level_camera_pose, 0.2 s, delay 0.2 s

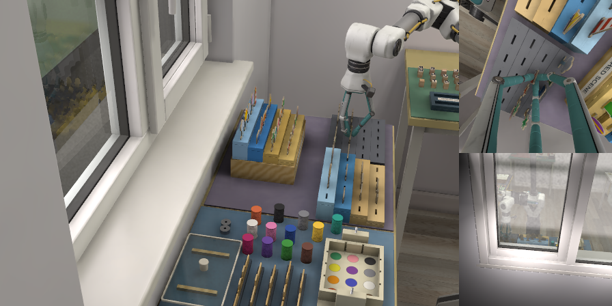R 355 899 1507, 0 100 0, -98 0 22, 3, tips 0 -9 200, 6 4 200, -6 4 200. Base. Camera 937, 0 54 84, 100 0 0
R589725627500600500402500522003t500500500i500500500m500500500 B500500500

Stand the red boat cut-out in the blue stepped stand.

R586707614500600500402500522010t500517494i484489492m517489492
